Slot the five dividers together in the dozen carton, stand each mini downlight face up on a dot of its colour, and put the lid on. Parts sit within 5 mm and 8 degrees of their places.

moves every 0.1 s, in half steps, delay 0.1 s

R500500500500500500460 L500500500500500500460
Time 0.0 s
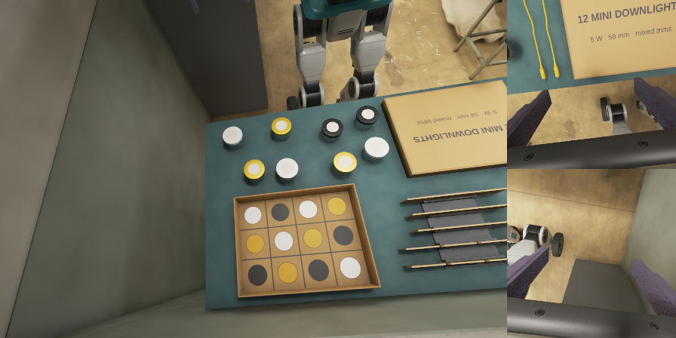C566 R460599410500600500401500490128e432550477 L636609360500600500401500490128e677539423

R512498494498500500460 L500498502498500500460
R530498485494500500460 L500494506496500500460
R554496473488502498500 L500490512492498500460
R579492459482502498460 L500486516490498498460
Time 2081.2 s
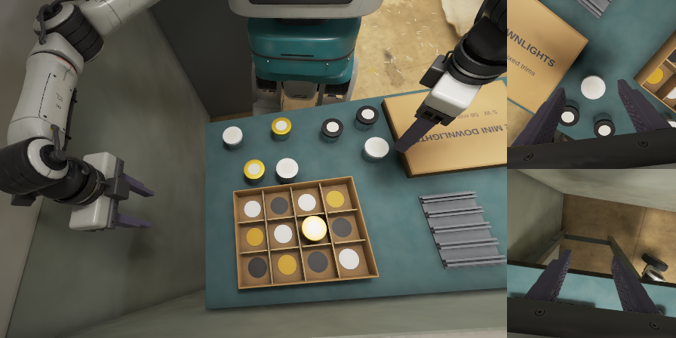C566 R416625279500600500491500600063e398566352 L563615313499600500436500423080e634548338

L512464490e500488506
L506482496e498492502
Le498496500
hold
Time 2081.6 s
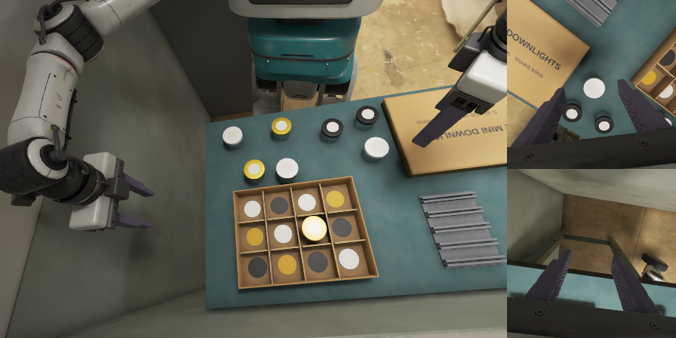C566 R416625279500600500491500600063e398566352 L566606310500600500436500423080e635546340

hold
L494516504
L486534510
L478554518
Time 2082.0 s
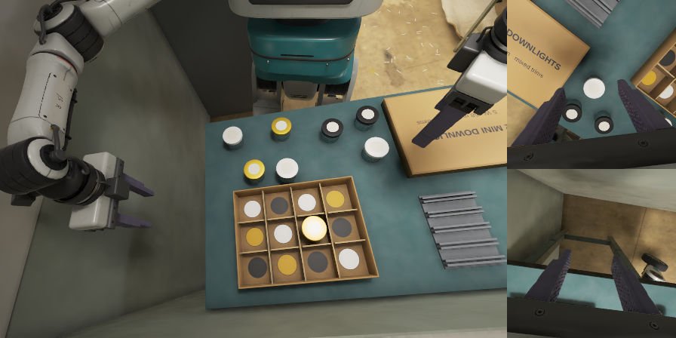C566 R416625279500600500491500600063e398566351 L566607311500600500436500423080e635546340

L472570524500498500500
L466584529
L464592529e477506464
L470586525e475508464
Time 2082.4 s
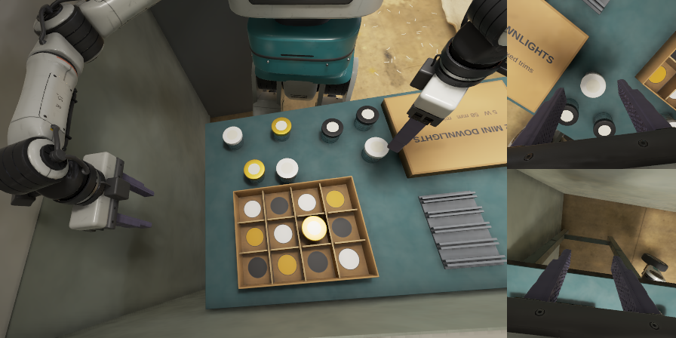C566 R416625279500600500491500600063e398566351 L560622316501600500437501423080e632548335

L480574518e479512470
L488556510
L494538504
L498520502
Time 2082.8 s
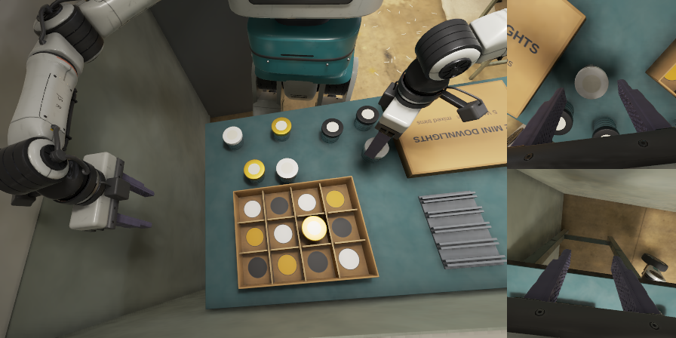C566 R416625279500600500491500600063e398566351 L555638320501600500437501423080e626550328

hold
hold
hold
hold
L504484496
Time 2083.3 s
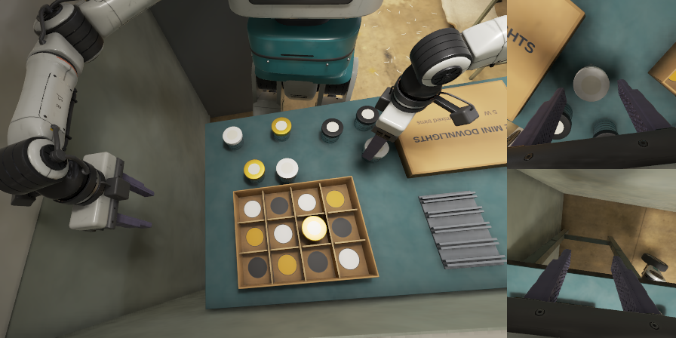C566 R416625279500600500491500600063e398566351 L555641320500600500437500423080e626551327

L510468490
L518448484
L524430480
L530414477
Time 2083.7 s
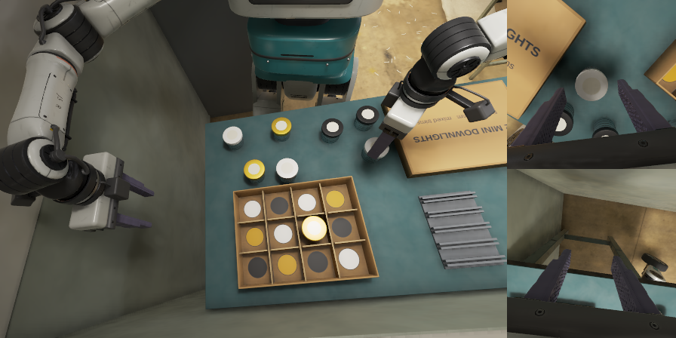C566 R416625279500600500491500600063e398566352 L557634318500600500437500423080e629550331

L532406473e521484536
L530412475e514482528
L526424480e508488518
L520444486e504492510
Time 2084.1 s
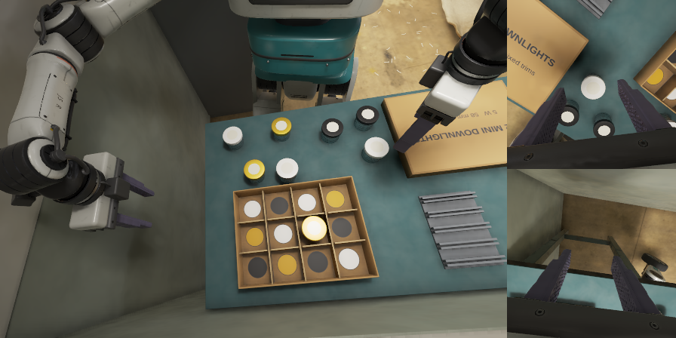C566 R416625279500600500491500600063e398566352 L563615313499600500437500423080e634547339

L512464490e500490506
L506482494
hold
hold
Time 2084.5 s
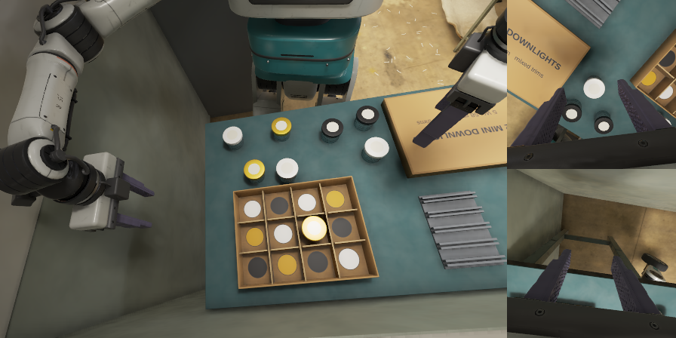C566 R416625279500600500491500600063e398566352 L566606310500600500437500423080e635546341

hold
hold
L492516504
L486534510
L478552518
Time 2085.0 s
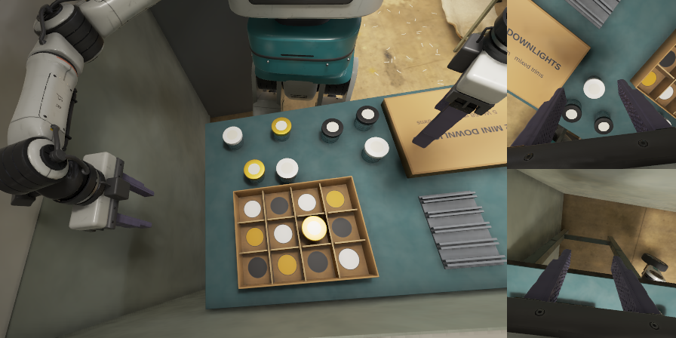C566 R416625279500600500491500600063e398566351 L566607311500600500437500423080e635546340

L470570525
L466584529
L464592529e477506464
L470586525e473506464
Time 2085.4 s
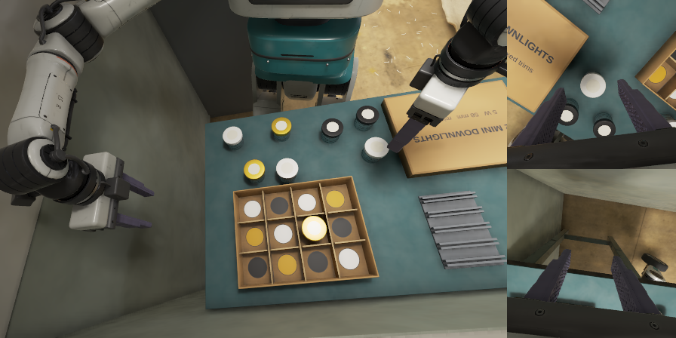C566 R416625279500600500491500600063e398566351 L560622316501600500437501423080e632548335

L478574518500502502500e479512470
L488556510
L496538504
L498520500
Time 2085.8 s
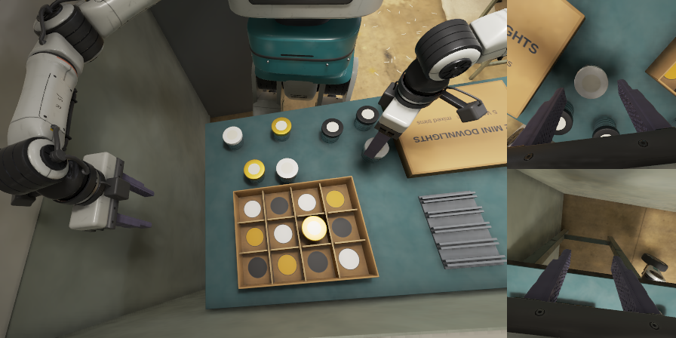C566 R416625279500600500491500600063e398566351 L555638320500600500436500423080e627550328

hold
L500500500
hold
L502496500
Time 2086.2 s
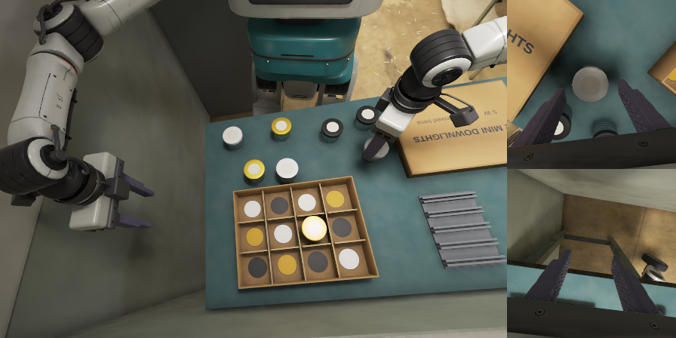C566 R416625279500600500491500600063e398566351 L555641320500600500436500423080e626551327

L504484496
L510468492
L518448486
L524430480
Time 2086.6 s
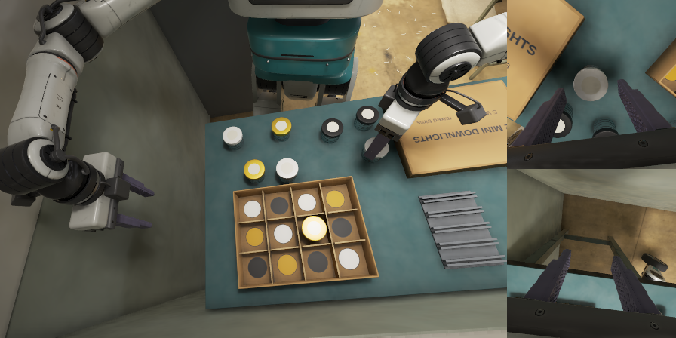C566 R416625279500600500491500600063e398566352 L556637319500600500436500423080e628550329

L528414476
L532406473e521482536
L530412475500500498500
L526424480
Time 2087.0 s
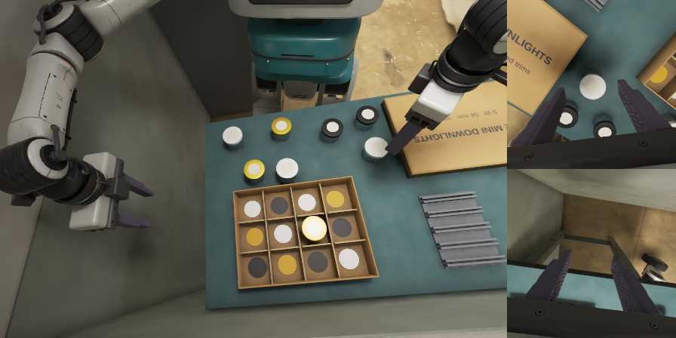C566 R416625279500600500491500600063e398566352 L562619314499600500436500423080e634548337

L520444484
L512464488
L506484494
hold
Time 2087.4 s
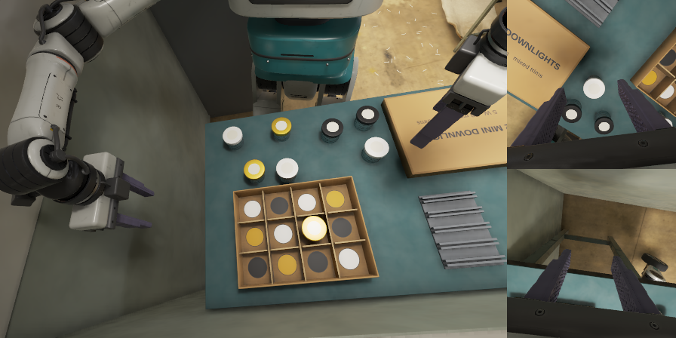C566 R416625279500600500491500600063e398566352 L566606310500600500436500423080e635546340

L500500500
hold
L498502502
L494514506
L486532510
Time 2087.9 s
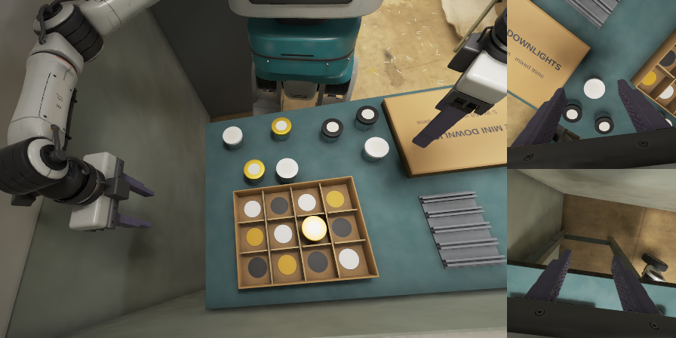C566 R416625279500600500491500600063e398566352 L566606310500600500436500423080e635546340

L478554516
L470570525e490502482
L466584529e484502474
L467590531e475508464
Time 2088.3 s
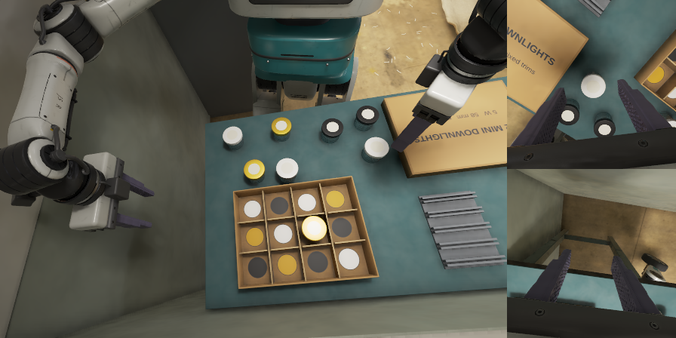C566 R416625279500600500491500600063e398566352 L561619315501600500436500423080e633547337

L470586525e475512462
L478574518e477514468
L488556510e486514478
L494538504
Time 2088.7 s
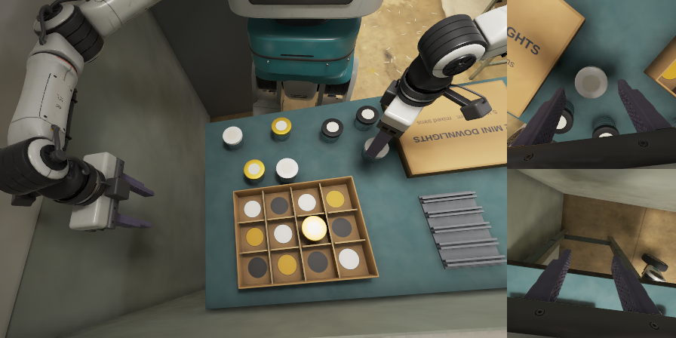C566 R416625279500600500491500600063e398566351 L555637320501600500436501423080e627549329

L498520502
hold
hold
hold
hold
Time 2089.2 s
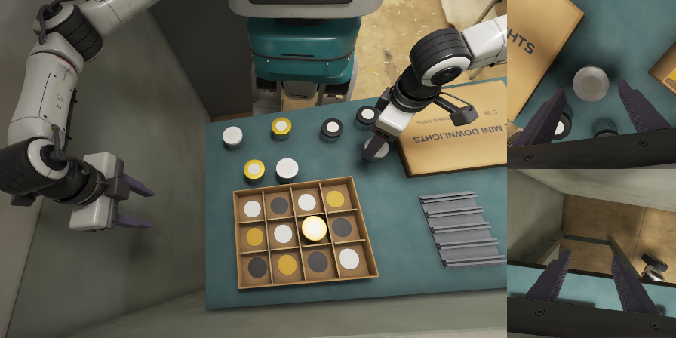C566 R416625279500600500491500600063e398566352 L555641320500600500436500423080e626550327

L506486496
L512468490
L518446484
L524430480
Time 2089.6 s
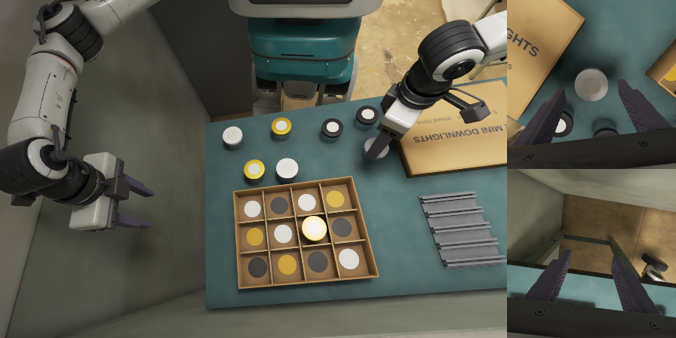C566 R416625279500600500491500600063e398566352 L557636318500600500436500423080e628550329

L528414476
L532406473e521484536
L530412477e515482530
L524424480
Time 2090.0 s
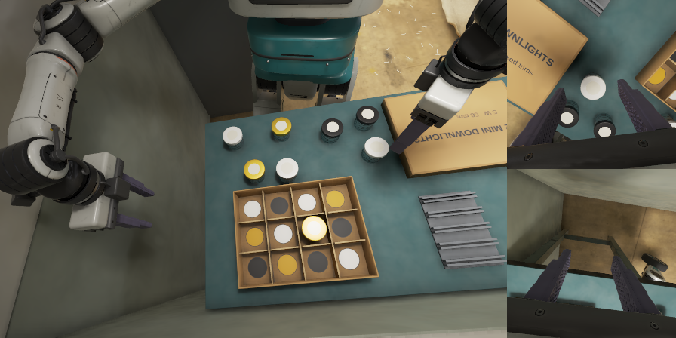C566 R416625279500600500491500600063e398566352 L563617313500600500436500423080e633548337

L518444484
L514464490
L506482494
L502496498
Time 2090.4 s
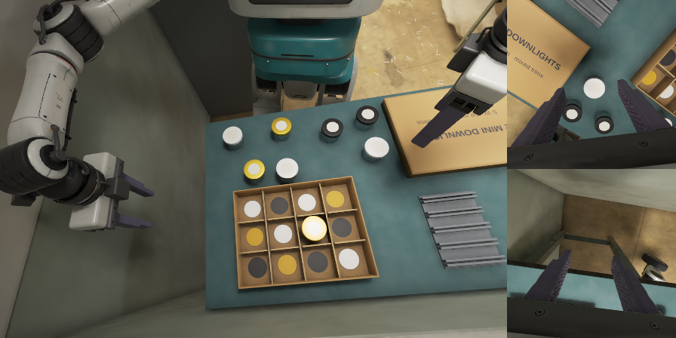C566 R416625279500600500491500600063e398566352 L566606310500600500436500423080e635546340

hold
hold
L494516506
L486534512
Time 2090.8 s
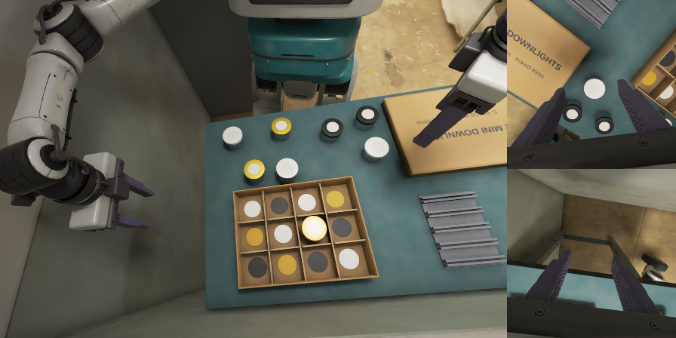C566 R416625279500600500491500600063e398566352 L566606310500600500436500423080e635546340

L478554518
L470570525
L466584527e482502472
L464590529e475504464
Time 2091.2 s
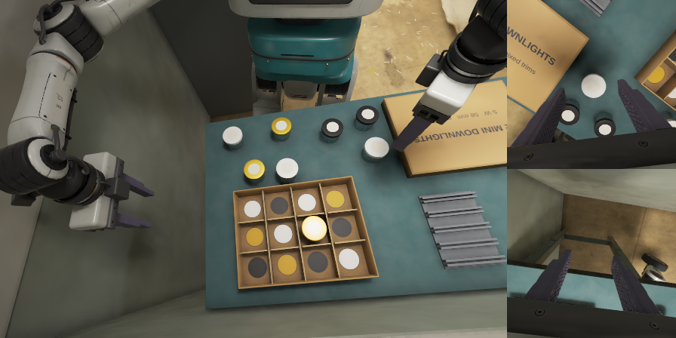C566 R416625279500600500491500600063e398566351 L561619315501600500436500423080e633547337

L470586525e477510464
L480574518e481514470
L488556510e486514478
L494538506e492512486
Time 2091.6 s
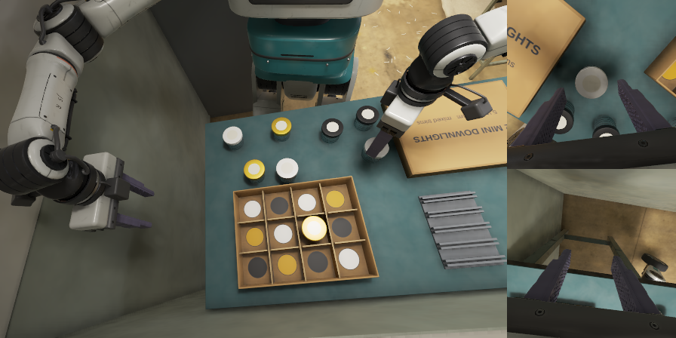C566 R416625279500600500491500600063e398566351 L555637320501600500436501423080e627549329

L498520502e498508494
Le502502500
hold
hold
L506484496
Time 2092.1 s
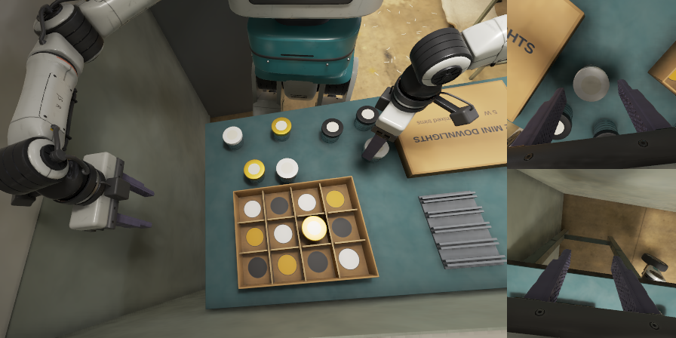C566 R416625279500600500491500600063e398566351 L555641320500600500436500423080e626550327

L510468490
L516446484
L524430480
L530414475
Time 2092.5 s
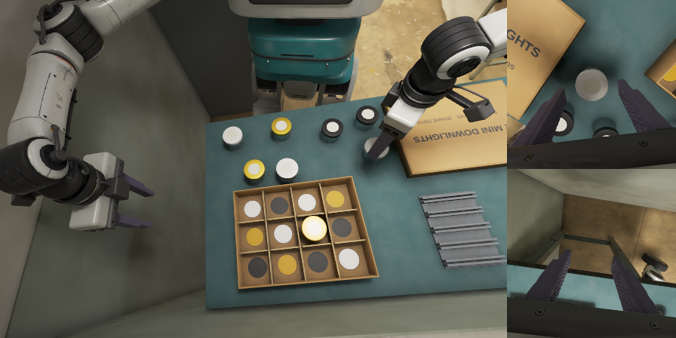C566 R416625279500600500491500600063e398566352 L557634318500600500436500423080e629549331

L532406473e523482538
L530412475
L526424480
L520444486
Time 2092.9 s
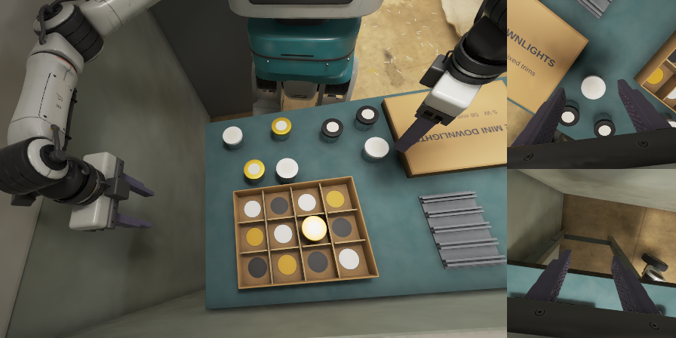C566 R416625279500600500491500600063e398566352 L563615313500600500436500423080e634547339

L512464490
L506482494
hold
hold
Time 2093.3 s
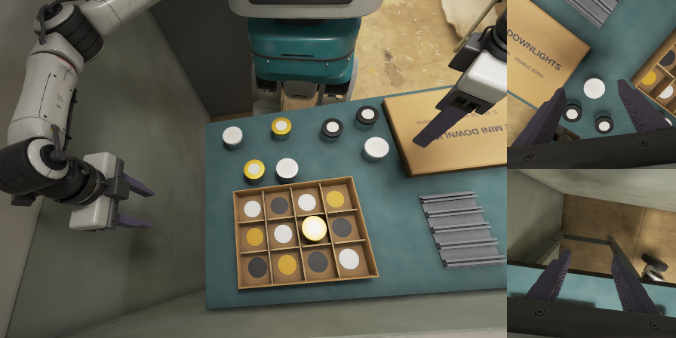C566 R416625279500600500491500600063e398566352 L566606310500600500436500423080e635546341

hold
L492516506
L486534512
L478554518
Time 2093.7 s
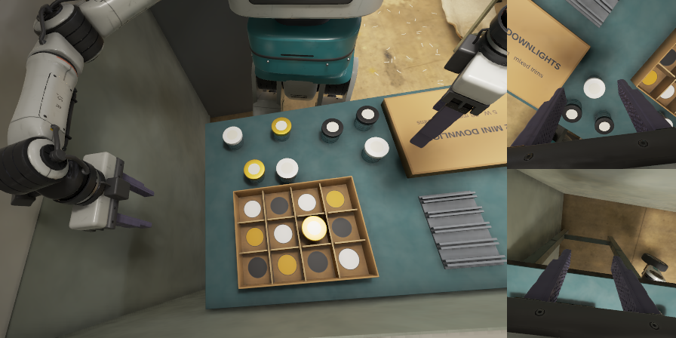C566 R416625279500600500491500600063e398566351 L565608311500600500436500423080e635546340

L470570523e488502480
L466584527e482502472
L464592529e475508462
L470586525e475512462
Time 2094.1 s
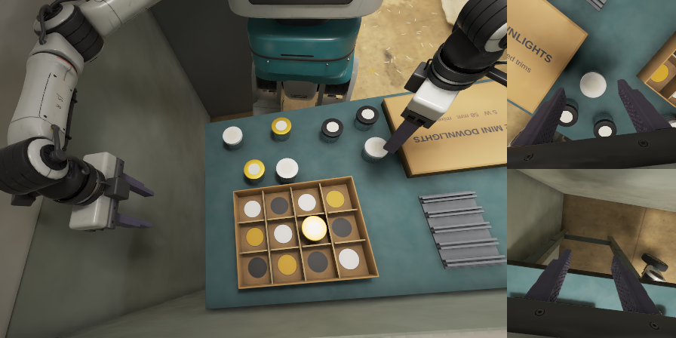C566 R416625279500600500491500600063e398566351 L559624316501600500436501423080e632546335

L478574518e479512468
L488556510
L494538504
L498520500e500518494
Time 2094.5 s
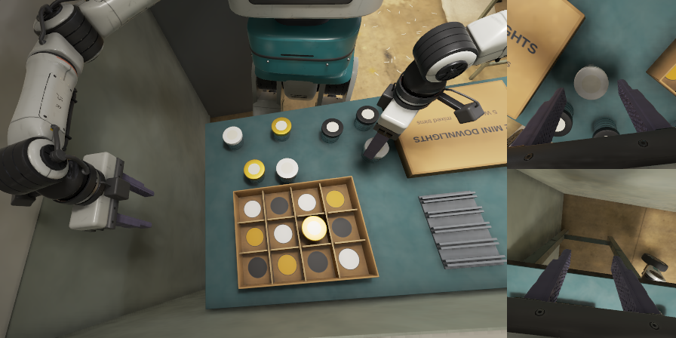C566 R416625279500600500491500600063e398566351 L555639320501600500436501423080e626549328

L500506500
hold
hold
L504484496
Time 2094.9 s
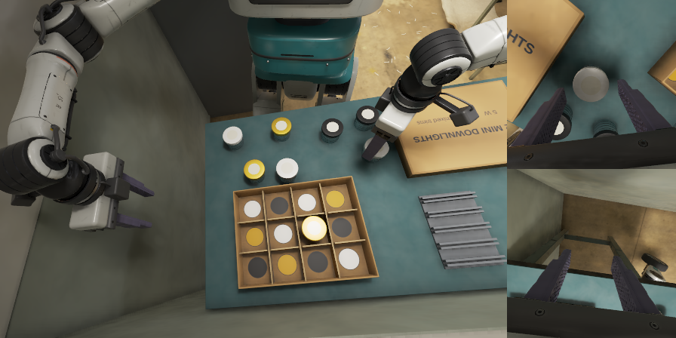C566 R416625279500600500491500600063e398566351 L555641320500600500436500423080e626551327

L510466492
L518446486
L524430480
L530416475
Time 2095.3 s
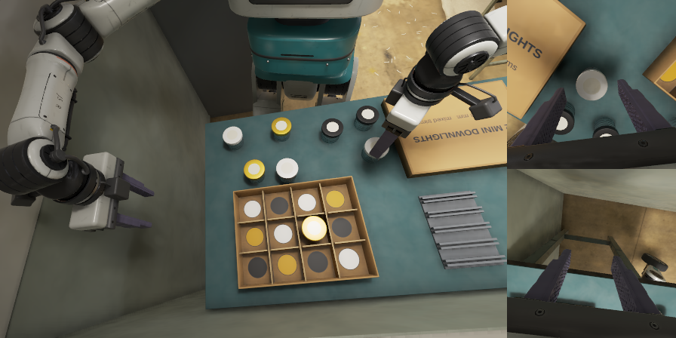C566 R416625279500600500491500600063e398566352 L558632317500600500436500423080e629550331

L532406473e525484538
L530412475e514484528
L526424480e510486520
L520446484
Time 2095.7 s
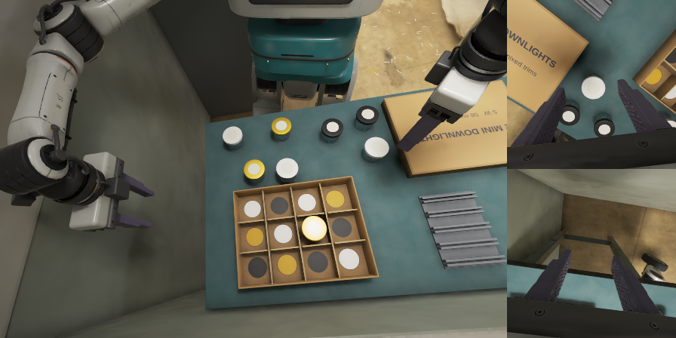C566 R416625279500600500491500600063e398566352 L564613312500600500436500423080e634548339

L512464490
L506482496
hold
hold
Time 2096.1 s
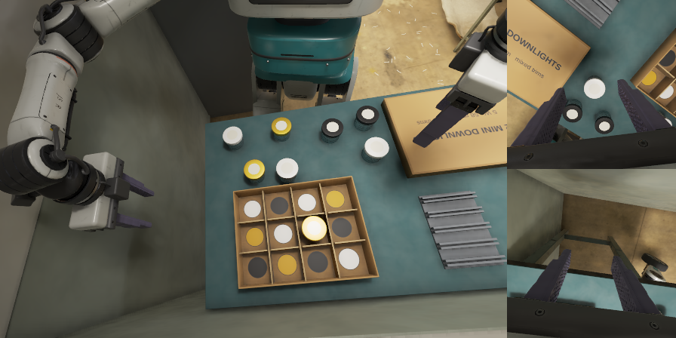C566 R416625279500600500491500600063e398566352 L566606310500600500436500423080e635546340

hold
L492516504
L486534510
L478554518
L470570525
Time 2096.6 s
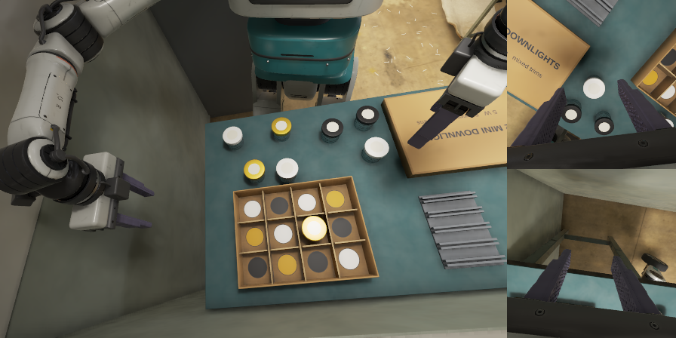C566 R416625279500600500491500600063e398566352 L565609311500600500436500423080e634546339

L466584529e486504474
L466592529e477506466
L470586525e477512464
L478574518e479516468
